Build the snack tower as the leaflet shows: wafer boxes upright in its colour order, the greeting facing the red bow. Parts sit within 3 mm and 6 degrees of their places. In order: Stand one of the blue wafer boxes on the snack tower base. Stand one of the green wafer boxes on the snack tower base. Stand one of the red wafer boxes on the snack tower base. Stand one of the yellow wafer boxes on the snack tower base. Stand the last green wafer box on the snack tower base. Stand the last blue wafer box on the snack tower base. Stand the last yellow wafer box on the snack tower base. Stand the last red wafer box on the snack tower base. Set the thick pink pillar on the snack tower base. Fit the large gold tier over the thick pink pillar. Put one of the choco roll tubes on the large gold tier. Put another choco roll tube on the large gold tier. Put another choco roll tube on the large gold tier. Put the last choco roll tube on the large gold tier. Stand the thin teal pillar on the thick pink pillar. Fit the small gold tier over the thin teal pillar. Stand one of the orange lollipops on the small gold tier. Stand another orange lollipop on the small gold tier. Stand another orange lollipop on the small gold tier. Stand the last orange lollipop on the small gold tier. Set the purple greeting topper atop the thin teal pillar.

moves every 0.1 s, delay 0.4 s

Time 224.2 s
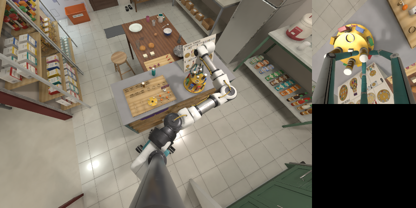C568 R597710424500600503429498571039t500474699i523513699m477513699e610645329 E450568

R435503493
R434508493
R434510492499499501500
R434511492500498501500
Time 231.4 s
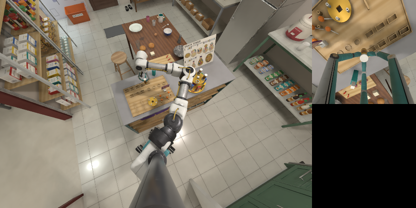C568 R476720410500600501423500563022t500483699i515509699m485509699e559654373 E450568

R568489496500502499500
R568489496
R568489497500502499500
R568489496
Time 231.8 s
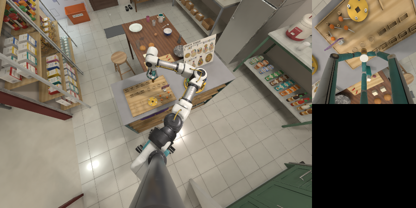C568 R494713410499600500424499565022t500483699i515509699m485509699e575650366 E450568

R568489496500502500500e536498463
R568489496
R567489496500502500500
R568490496
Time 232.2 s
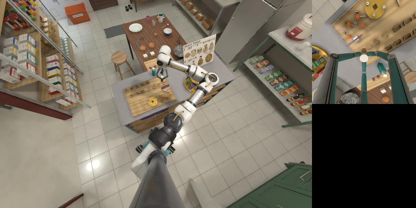C568 R519709409500600501425499566022t500483699i515509699m485509699e591648354 E450568

R568489496500502499500
R568489496500502499500
R568489496500502499500e517501471
R567489496500502500500
